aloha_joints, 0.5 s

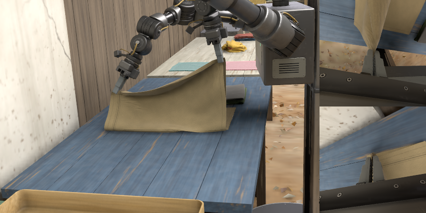R joints 103 -6 -111 63 -52 -4 -2, 705 73 144, 52 24 -82, -15 -92 -37, 4. L joints 128 33 -88 142 -62 44 25, 286 152 267, -18 -10 -98, -15 -98 13, 3. Torso joints 641. Base. Camera 296 1840 580, 13 -95 -27, -99 -11 -7
[2.242, 0.572, -1.531, 2.483, -1.091, 0.765, 0.433, 0.03, 1.804, -0.105, -1.935, 1.108, -0.902, -0.073, -0.031, 0.04, 0.641, 0.000, 0.000, 0.000]

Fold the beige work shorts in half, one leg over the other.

[2.176, 0.285, -1.550, 2.445, -1.032, 0.580, 0.641, 0.05, 1.761, 0.021, -1.928, 1.245, -0.827, -0.141, -0.034, 0.00, 0.641, 0.000, 0.000, 0.000]
